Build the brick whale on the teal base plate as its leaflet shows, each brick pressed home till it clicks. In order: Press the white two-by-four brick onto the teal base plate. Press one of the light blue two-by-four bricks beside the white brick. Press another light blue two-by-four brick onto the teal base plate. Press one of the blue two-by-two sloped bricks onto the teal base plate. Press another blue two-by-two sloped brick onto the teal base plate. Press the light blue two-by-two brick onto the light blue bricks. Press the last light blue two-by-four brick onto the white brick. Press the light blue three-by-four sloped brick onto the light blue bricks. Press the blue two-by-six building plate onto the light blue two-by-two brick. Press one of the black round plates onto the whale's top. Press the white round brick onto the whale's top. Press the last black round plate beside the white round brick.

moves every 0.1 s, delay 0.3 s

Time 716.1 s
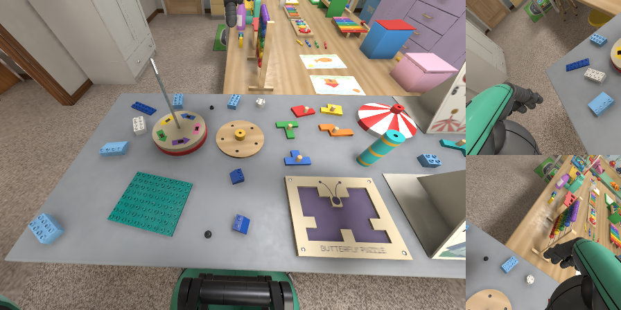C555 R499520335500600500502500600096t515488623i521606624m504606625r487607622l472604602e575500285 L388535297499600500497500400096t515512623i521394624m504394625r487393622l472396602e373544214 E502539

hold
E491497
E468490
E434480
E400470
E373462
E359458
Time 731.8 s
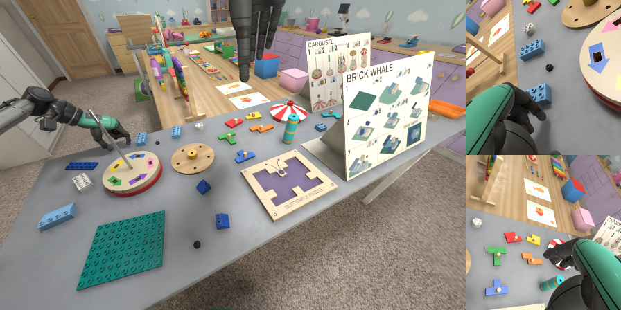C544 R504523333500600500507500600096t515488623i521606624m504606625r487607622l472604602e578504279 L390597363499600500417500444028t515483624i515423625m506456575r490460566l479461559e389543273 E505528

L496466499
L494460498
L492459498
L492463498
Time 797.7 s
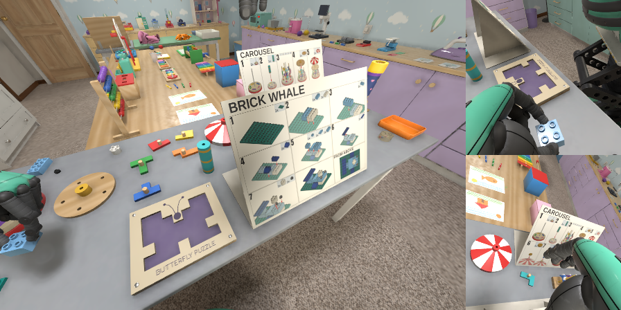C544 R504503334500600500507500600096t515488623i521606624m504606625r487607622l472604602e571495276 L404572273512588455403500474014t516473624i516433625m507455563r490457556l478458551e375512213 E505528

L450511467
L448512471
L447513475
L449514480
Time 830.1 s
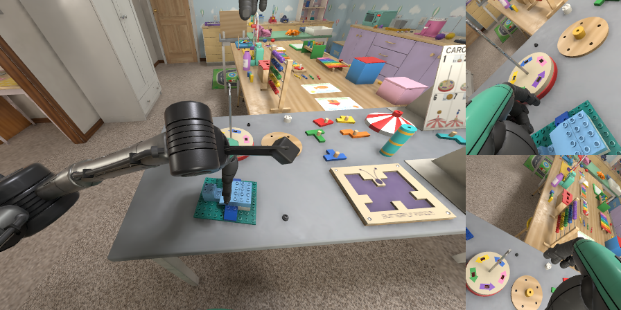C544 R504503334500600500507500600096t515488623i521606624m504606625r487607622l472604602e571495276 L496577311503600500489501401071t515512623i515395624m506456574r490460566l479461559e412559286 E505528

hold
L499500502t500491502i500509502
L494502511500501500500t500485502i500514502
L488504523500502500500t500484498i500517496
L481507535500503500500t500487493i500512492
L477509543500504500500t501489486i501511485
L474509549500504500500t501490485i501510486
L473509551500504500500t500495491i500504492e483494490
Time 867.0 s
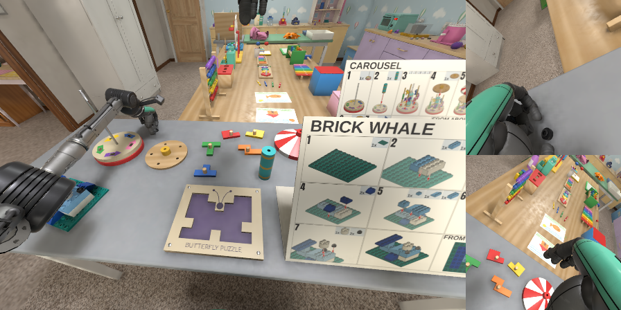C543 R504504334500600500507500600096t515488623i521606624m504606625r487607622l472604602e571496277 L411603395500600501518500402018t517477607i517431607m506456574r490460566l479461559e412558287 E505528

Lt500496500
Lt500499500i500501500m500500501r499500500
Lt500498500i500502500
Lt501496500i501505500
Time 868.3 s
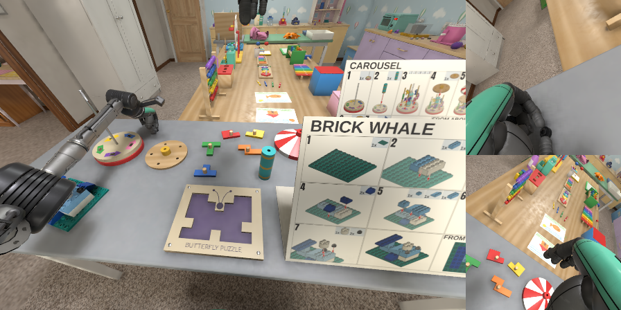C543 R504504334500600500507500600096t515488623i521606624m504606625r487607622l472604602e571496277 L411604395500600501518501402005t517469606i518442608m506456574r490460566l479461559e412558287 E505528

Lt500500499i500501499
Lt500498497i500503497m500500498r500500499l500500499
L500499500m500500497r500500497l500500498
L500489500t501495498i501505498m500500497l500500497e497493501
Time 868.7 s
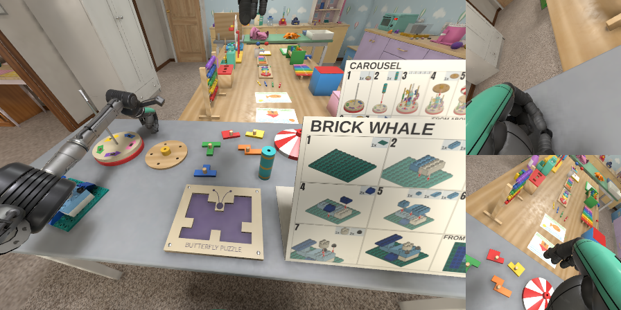C543 R504504334500600500507500600096t515488623i521606624m504606625r487607622l472604602e571496277 L411604395500600501518501402000t517465607i519445609m506456574r491460566l479461559e412558287 E505528

L500476499m500500497r500500497
L500461498t501497499i501504498m500500497r500500497l501499498
L500453496500501500500t500497499m500500497l501499498
L502450487500503500500m500500497r499499498
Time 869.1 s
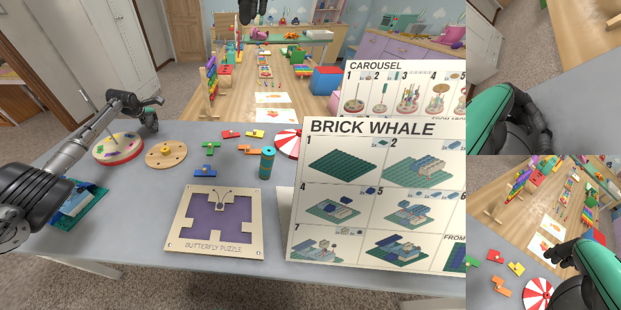C543 R504504334500600500507500600096t515488623i521606624m504606625r487607622l472604602e571496277 L411602395500600500518500402000t518465606i519445608m507456572r491460564l479461557e412558287 E505528

L503454474499506500500t500496498m500500497r499499498l500499498
L503467459499509500500t500495498i500504498m500500497
L505480448499511500500t501495497i501505497m500500497r500499498l500499498
L506493442499511500500t501494497i501506497r500499498e458506458
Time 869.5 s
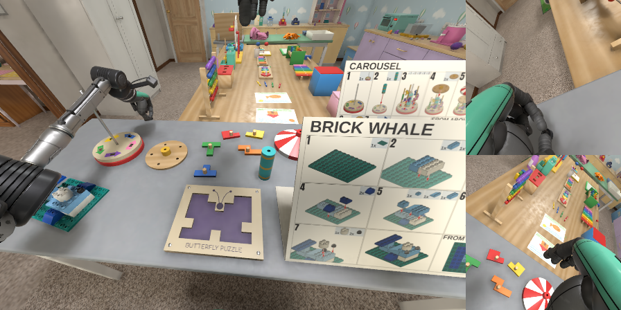C543 R504505334500600500507500600096t515488623i521606624m504606625r487607622l472604602e571496277 L412585393500600501516501401000t518466607i519446608m507456568r491460561l479460555e408553286 E505528

L506498441499511499500t501493497m500499498r500499498l500499498e459500455
L505501440498511499500t500493496i501507496m500499498r500499498e462493452
L503502440498511499500
L497501440499510499500r500499499
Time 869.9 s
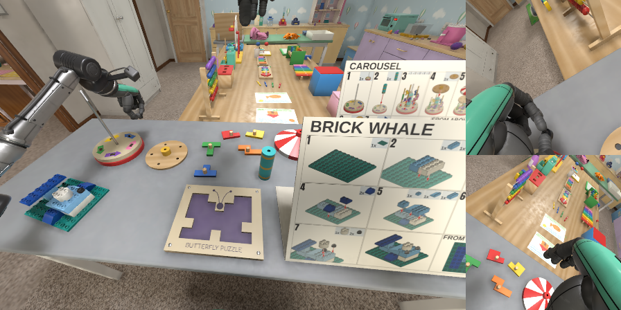C543 R504505334500600500507500600096t515488623i521606624m504606625r487607622l472604602e571496277 L414575375499600501503502400000t518466606i519446608m507456565r490459558l479459553e393555273 E505528

L491502441499510499500
L486501445498511499500
L483500450498511499500e493417443
L477499452499510499500e505429445
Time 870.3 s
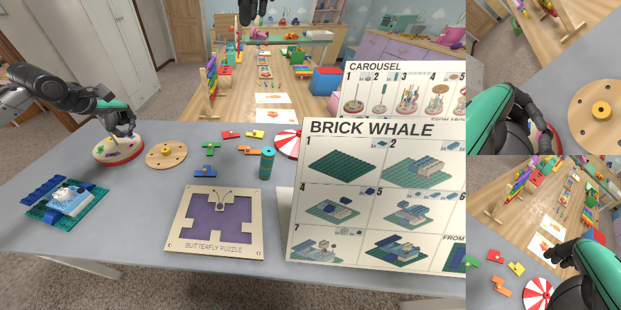C543 R504505334500600500507500600096t515488623i521606624m504606625r487607622l472604602e571496277 L415575351499600502488502401000t518466606i519446608m507455563r490458557l478458551e377549252 E505528

L470500451499509498500
L467500450500509499500
L467501451500510499500
L469506455500511499500
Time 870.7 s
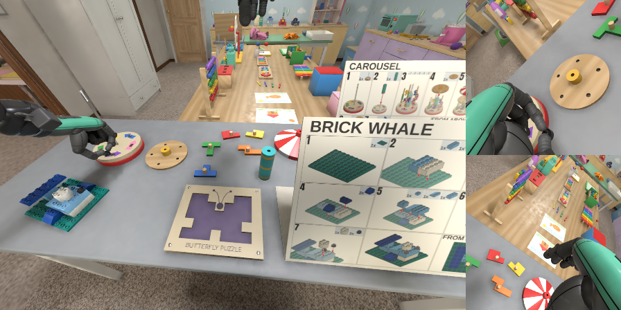C543 R504505334500600500507500600096t515488623i521606624m504606625r487607622l472604602e571496277 L408575329499600501473500404000t517465606i519446608m507455563r490458556l478458551e373518227 E505528

L473513460499511499500
L480520470499510500500
L487525482499509500500
L494526492500507500500t501494498
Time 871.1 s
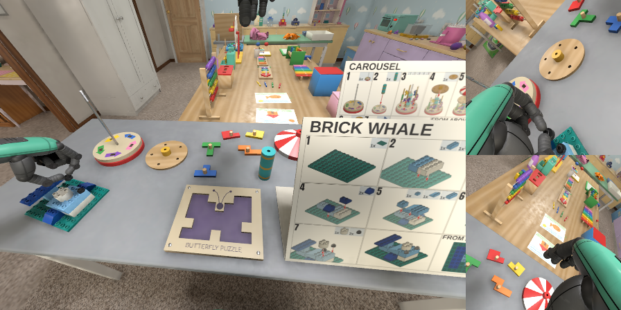C543 R504505334500600500507500600096t515488623i521606624m504606625r487607622l472604602e571496277 L396576310500600501460501408000t517465606i519446608m507455563r490458556l478458551e378510207 E505528

L498522497t501496498i501505497
L499513499t501498499i501503498m500500501
L500505500499500500500m500500502r500500501l500501501
Lt500497499
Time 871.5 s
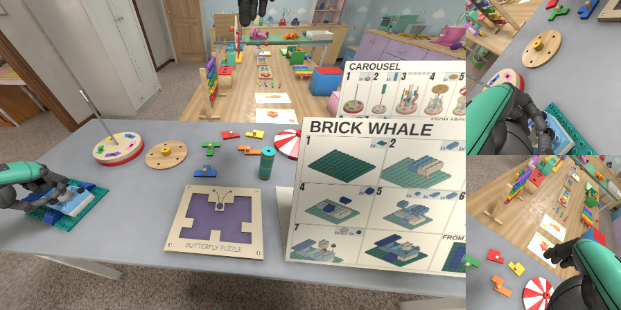C543 R504505334500600500507500600096t515488623i521606624m504606625r487607622l472604602e571496277 L390585301500600501449500414000t517465606i519446608m507455563r490458556l478458551e378513201 E505528

Lm500501502r500500502
hold
L499500501
L499502503
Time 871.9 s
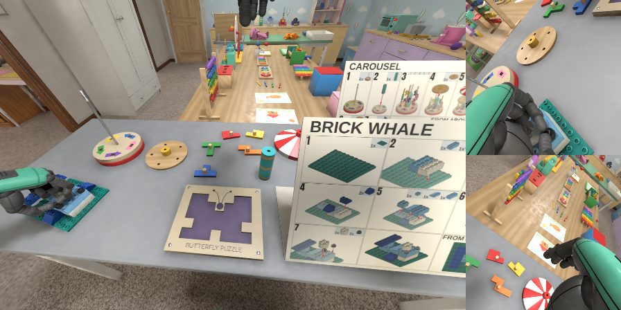C543 R504505334500600500507500600096t515488623i521606624m504606625r487607622l472604602e571496277 L390589301500600500448500415000t518466606i519446608m507455564r490458557l478459552e378514202 E505528

L499503503
hold
L500502500
L500503500
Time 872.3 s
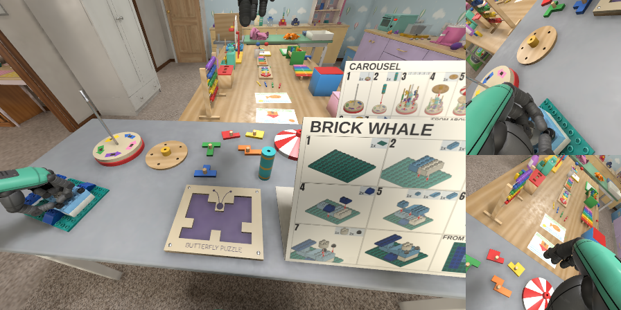C543 R504505334500600500507500600096t515488623i521606624m504606625r487607622l472604602e571496277 L390589301500600500448500415000t518466607i519447608m507456565r490458558l478459552e377515203 E505528

hold
L500501500
hold
Ll501500501
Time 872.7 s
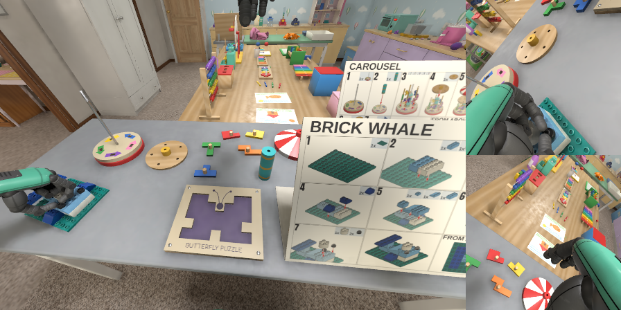C543 R504505334500600500507500600096t515488623i521606624m504606625r487607622l472604602e571496277 L389590302500600500448500415000t517466607i519447608m507456565r490458558l478459552e377515204 E505528

Lt501495498i500504498
L500502500t501495497i501505497m500499499r500500499l500499500
L500503500t501494497m500499498r500500498l500499499
L500504500t501493497i501506497l500499498
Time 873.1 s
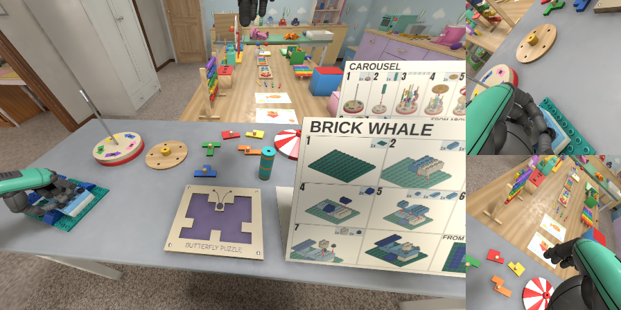C543 R504505334500600500507500600096t515488623i521606624m504606625r487607622l472604602e571496277 L389591302500600500448500415000t517466607i519447608m507456565r490458558l478459552e377515204 E505528

hold
L500503499m500500499r499499499
L500504500
hold
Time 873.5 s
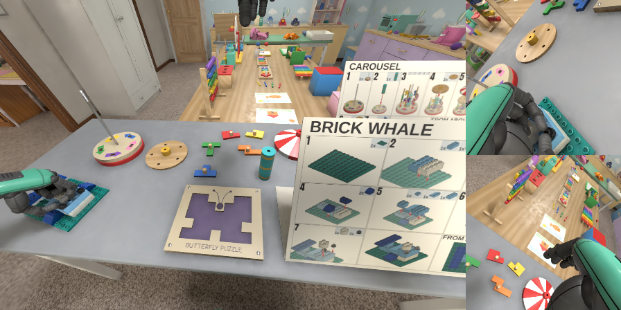C543 R504505334500600500507500600096t515488623i521606624m504606625r487607622l472604602e571496277 L389591302500600500448500415000t518466607i520447608m507455564r490458557l478458552e377515204 E505528

L500504500
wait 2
L500500500t501495498i501504498
Lt500499500i500501500
L500500500t500501500i500499500
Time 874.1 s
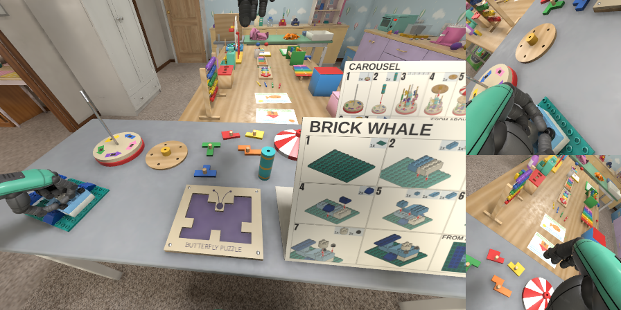C543 R504505334500600500507500600096t515488623i521606624m504606625r487607622l472604602e571496277 L389591302500600500448500415000t518466606i519447607m507455563r489457556l478458551e377515204 E505528

L500497500t500502500i500498500
L500489500t500503501i500497500
L501480500t500505500i499492500m500501503r500501502l500501502
L505470499t499510500i498487500m500501507r500501503l501502503
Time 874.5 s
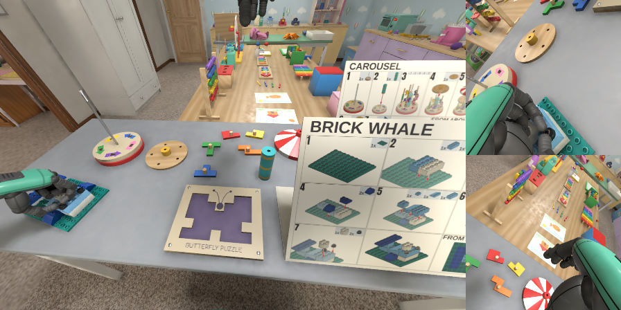C543 R504505334500600500507500600096t515488623i521606624m504606625r487607622l472604602e571496277 L389591302500600500448500415000t518466606i519446608m507455563r489457556l478458551e377515204 E505528

L510463499t499513500i498483500m500502507r500502506l501502506
L515457498t498513502i498484500m500500506r500500504l500501503
L519455498t498508500m499500505r500499504
L520457498t498503500r500500502l500500502
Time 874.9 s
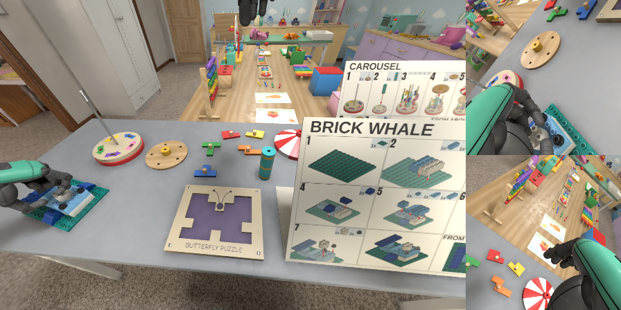C543 R504505334500600500507500600096t515488623i521606624m504606625r487607622l472604602e571496277 L391582302500600500448500414013t517474607i518436608m507456568r490458559l478460553e378514202 E505528

L520460499t500500499r500500502
L518465499m500500501
L515470499r500501501l501500502
L512475499r500501501
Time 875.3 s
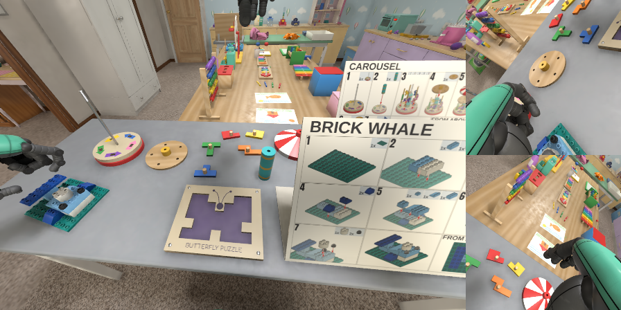C543 R504505334500600500507500600096t515488623i521606624m504606625r487607622l472604602e571496277 L398564301500600500448500414029t515484607i516423608m506457574r490458563l478460557e380511199 E505528

L510480499
L506489500r500501501
hold
hold
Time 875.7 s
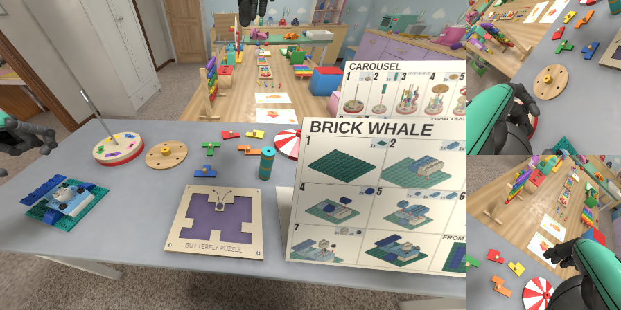C543 R504505334500600500507500600096t515488623i521606624m504606625r487607622l472604602e571496277 L404552301500600500448500414029t516483607i516423608m506457574r490459565l479460559e381509198 E505528

hold
hold
hold
hold
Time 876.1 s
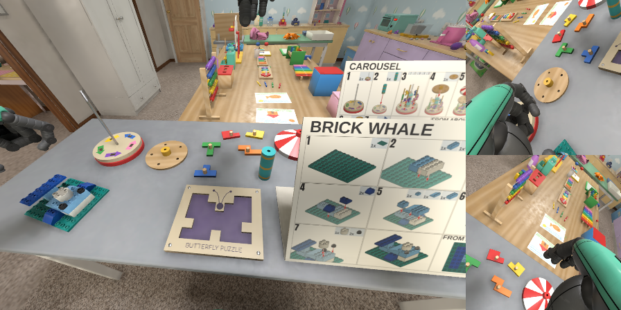C543 R504505334500600500507500600096t515488623i521606624m504606625r487607622l472604602e571496277 L405551301500600500448500414029t516483607i516423608m506457574r490460566l479460559e381509199 E505528

hold
hold
hold
hold
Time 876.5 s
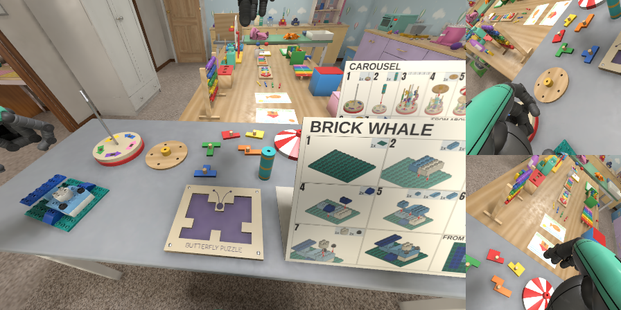C543 R504505334500600500507500600096t515488623i521606624m504606625r487607622l472604602e571496277 L405551301500600500448500414029t516483607i516423608m506457574r490460566l479460559e381509199 E505528

hold
hold
hold
hold
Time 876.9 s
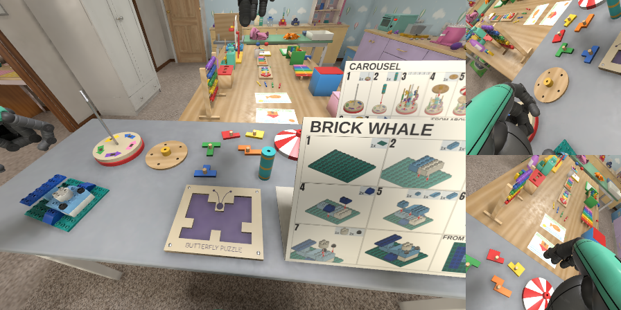C543 R504505334500600500507500600096t515488623i521606624m504606625r487607622l472604602e571496277 L405551301500600500448500414029t516483607i516423608m506457574r490460566l479460559e381509199 E505528

done
